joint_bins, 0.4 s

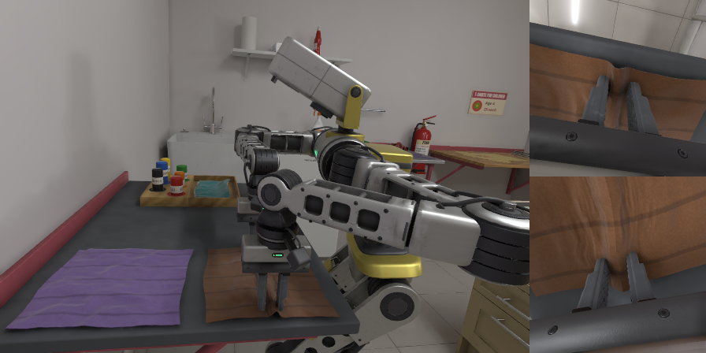R joints 91 -21 -91 88 90 -84 7, 238 200 14, -2 9 -100, 98 22 0, 21. L joints 95 119 -94 143 -91 92 -53, 195 392 14, 0 0 -100, 98 22 0, 21. Torso joints 269. Base. Camera 182 867 363, 8 -97 -25, -99 -10 6

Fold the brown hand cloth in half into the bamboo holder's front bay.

128 128 128 128 128 128 128 29 128 129 128 127 129 127 127 29 128 128 128 128
